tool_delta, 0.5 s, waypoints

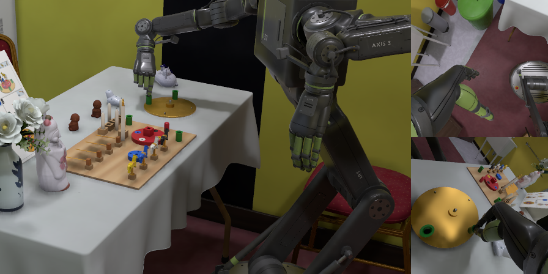R -151 845 2256, -1 100 1, 9 1 -100, 0, tips 14 40 124, 17 49 125, 6 44 69, -10 40 61, -21 40 55. L 267 607 1358, 37 83 42, 55 -56 62, 96, tips 15 12 123, 21 -106 124, 4 -106 125, -13 -107 122, -28 -104 102. Base. Camera 1635, 2 41 91, 100 -6 0

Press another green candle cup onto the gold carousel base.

R498499503499501500500t504521491i504481490m500500495r500501496l500501497 L503500499500500500500 B500500500
